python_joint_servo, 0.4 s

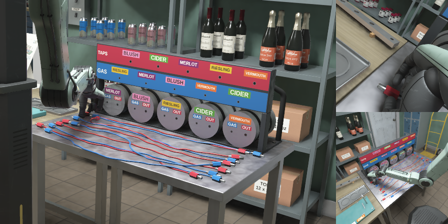R joints -30 15 80 -5 -48 22, 634 336 3, 10 22 -97, 97 21 14, 13, tips 22 34 129, 23 79 130, 8 52 89, -13 48 79. Torso joints 705. Base. Camera -859 -987 558, 82 51 -25, 54 -84 7
arm.servo_j([-0.522, 0.255, 1.394, -0.086, -0.841, 0.389])
arm.gripper.move(0.013)
arm.move_thumb(0.022, 0.034, 0.129)
arm.move_index(0.023, 0.079, 0.130)
arm.move_middle(0.008, 0.052, 0.089)
arm.move_ring(-0.013, 0.048, 0.079)
torso.move(0.705)
base.move(0.000, 0.000, 0.000)

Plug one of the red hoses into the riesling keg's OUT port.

arm.servo_j([-0.522, 0.255, 1.387, -0.086, -0.834, 0.391])
arm.gripper.move(0.006)
arm.move_thumb(0.022, 0.039, 0.129)
arm.move_index(0.023, 0.074, 0.130)
arm.move_middle(0.008, 0.052, 0.090)
